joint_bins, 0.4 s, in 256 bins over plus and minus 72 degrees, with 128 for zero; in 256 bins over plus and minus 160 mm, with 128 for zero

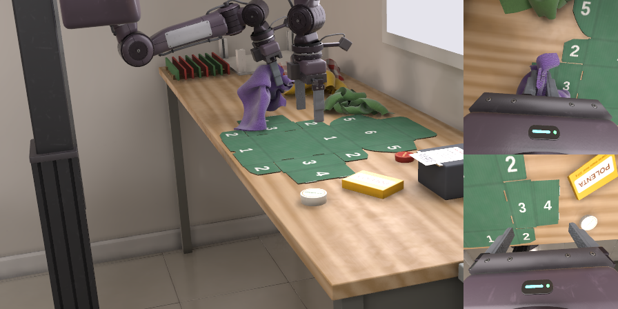R joints 87 54 -107 97 -71 -4 132, 470 -284 151, 0 0 -100, 0 -100 0, 110. L joints 10 0 2 95 -33 -89 31, 540 196 116, 26 -1 -97, 0 -100 0, 14. Torso joints 893. Base. Camera -52 -1795 585, 20 93 -31, 97 -24 -7

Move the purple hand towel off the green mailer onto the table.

128 128 128 128 128 128 128 255 121 135 124 142 130 138 132 17 128 128 128 128
